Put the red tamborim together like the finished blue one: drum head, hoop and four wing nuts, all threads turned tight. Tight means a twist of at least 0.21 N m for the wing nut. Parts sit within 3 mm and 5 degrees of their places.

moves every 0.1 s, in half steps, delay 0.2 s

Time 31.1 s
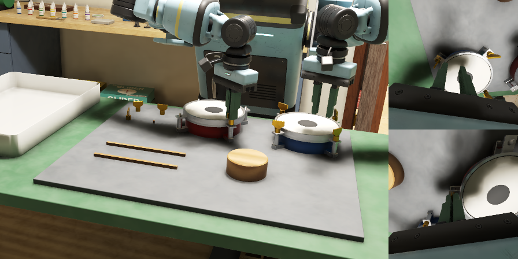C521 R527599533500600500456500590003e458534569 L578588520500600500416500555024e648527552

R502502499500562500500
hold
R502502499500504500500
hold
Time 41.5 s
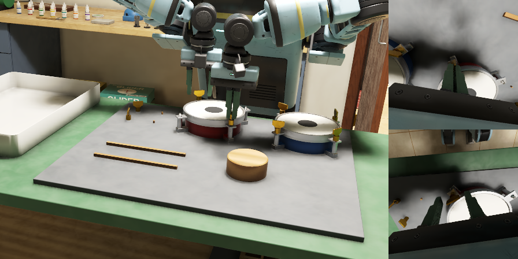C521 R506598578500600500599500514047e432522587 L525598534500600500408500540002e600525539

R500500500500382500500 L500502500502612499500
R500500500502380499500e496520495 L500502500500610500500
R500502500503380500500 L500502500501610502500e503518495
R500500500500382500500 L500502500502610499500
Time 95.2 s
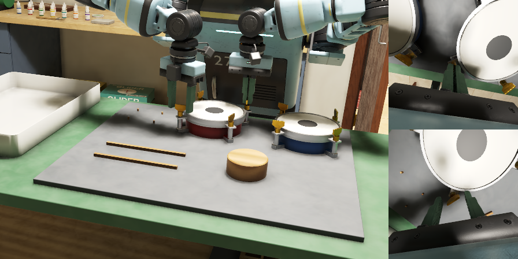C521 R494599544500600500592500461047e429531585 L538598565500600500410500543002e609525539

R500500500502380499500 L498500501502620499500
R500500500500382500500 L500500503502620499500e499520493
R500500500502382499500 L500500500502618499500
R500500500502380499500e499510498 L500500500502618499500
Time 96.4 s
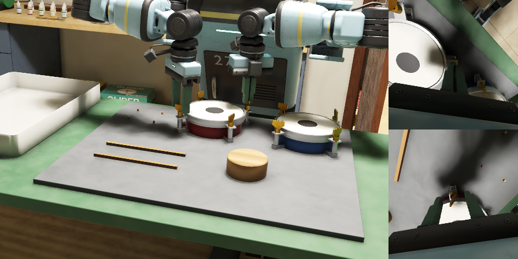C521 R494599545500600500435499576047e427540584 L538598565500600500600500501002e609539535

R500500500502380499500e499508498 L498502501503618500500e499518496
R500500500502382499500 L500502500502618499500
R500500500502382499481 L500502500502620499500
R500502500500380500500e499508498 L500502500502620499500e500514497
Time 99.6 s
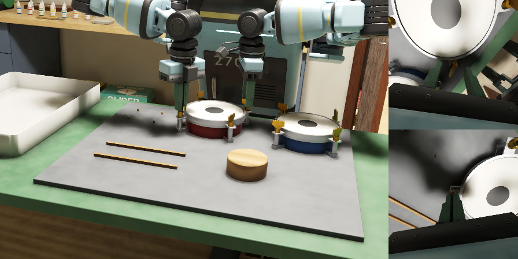C521 R494599544500600500591500542003e428534585 L538598565500600500471500596047e609529537

R500500500498618501500 L500500500499382498500e498470510
R500500500500620503500 L500500500497382500500
R500498500500620503500 L500500500497380500500
R500498500498618501500e507482502 L500500500500380500500
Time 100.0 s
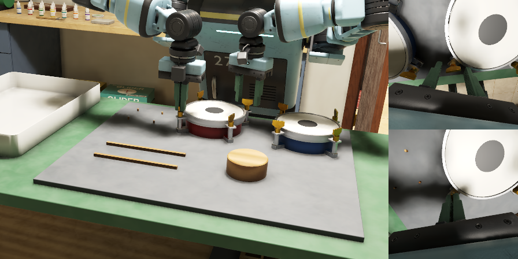C521 R494599544500600500594500466003e429531586 L538598565500600500412500548047e608526539

R500498500498618501500 L500498500500382500481
R500498500498620501500e511474504 L500500500500382500500e494466515
R500498500500612503500 L500500500500390500500
R500498500500570503500 L500500500499430498500
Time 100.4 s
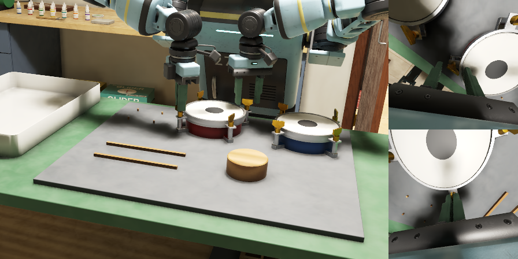C521 R494599544500600500522500402003e431526586 L538598565500600500413500451030e607518542

hold
L500498500500496500500
R500500500501500502500
R500500500501500502540 L500500500500502500472
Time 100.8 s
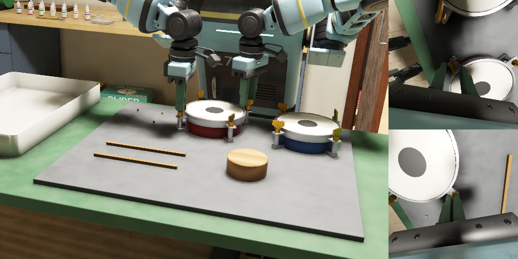C521 R494599544500600500480500402003e431524587 L538598565501600500440500420028e606515543

R500500500500500500540
R500500500500498500540 L501500502
R500500500501498502527
R500500500501492502500 L503500500500508500500
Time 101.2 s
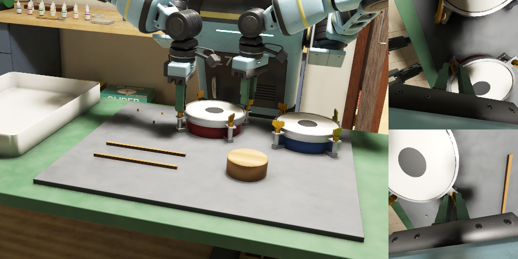C521 R494599544500600500480500402027e431524587 L538598565501600500440500420006e606515543

R500500500500450500500 L503500500501550502500
R500500500500406500500 L500500500501594502500
R500500500500386500500e493516498 L500500500500616500500
R500500500500382500500 L500500500502620499500
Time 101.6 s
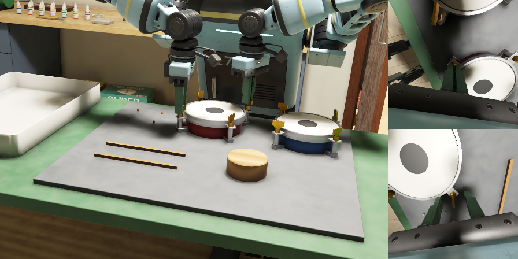C521 R494599544500600500506500400047e431526586 L538598565500600500422500438002e607519541

R498500501502380499500 L500500500502618499500e504526489
R498500501502380499500 L500500500503618500500
R499500498500382500500e496514498 L500500500503620500500e505524491
R502500499500382500500 L500500500503620500500
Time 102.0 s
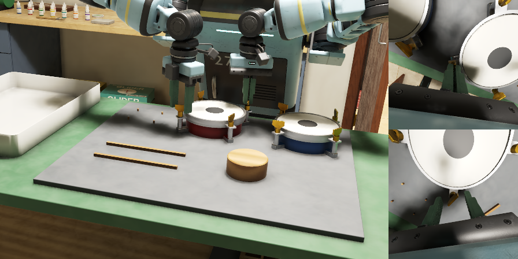C521 R494599545500600500581500442047e429531585 L538598565500600500402500522002e608525539

R503500500502380499500 L498500501503620500500
R498502501502380499500e496514498 L498500501502618499500e501522492
R497500500502382499500 L500502500500618500500
R500500500500382500500 L500502500500620500500
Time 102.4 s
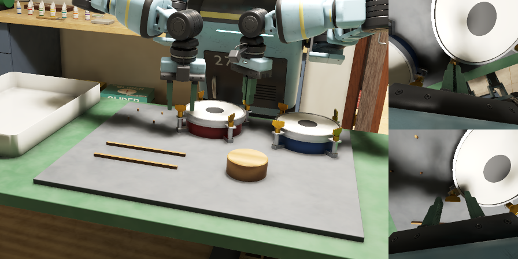C521 R494599544500600500596500527047e428534585 L538598565500600500456500590002e609530537

R500500500500380500500e497514500 L500500500503620500500e501520494
R500500500502380499500 L500502500503620500500
R500500500502382499500 L498502501500618500500
R500500500502382499500e499510498 L498502501501618502500e497518497
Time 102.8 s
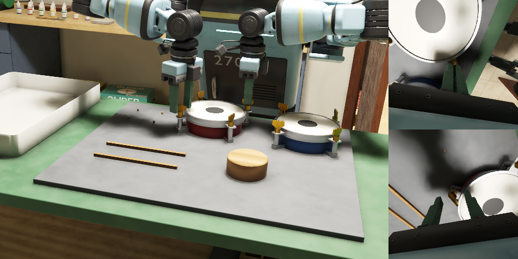C521 R494599545499600500539500592047e428537585 L538598565500600500543500590002e609535536

R500500500502380499500 L500502500503620500500
R500500500500380500500 L500502500502620499500
R499502498500382500500e499510498 L501502502503620500500e500520497
R500500500502382499500 L501502502503620500500
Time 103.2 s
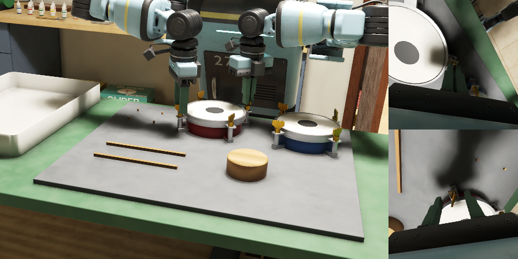C521 R494599545500600500452500588047e427540584 L538598565500600499597500524002e609539535

R500498500502380499500 L501502502502618499500e497516497
R500500500500380500500 L501502502502618499500
R500500500500380500500e500508497 L501502502502620499500e499512498
R500500500503382500481 L501502502502620499500
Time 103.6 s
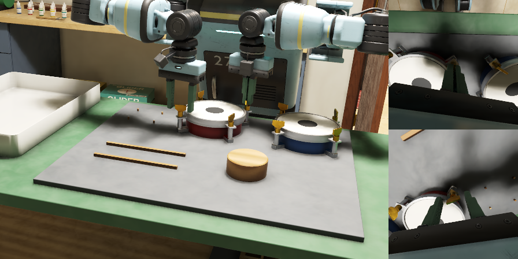C521 R494599544500600500402500518047e427543584 L538598565499600499579500439002e609543534

R500500500502384499500e500504497 L501502502503618497500
R500502500500390500500 L501502502503610497500
R500500500500428500500 L501502502502570499500e497504500
L501502502499526498500
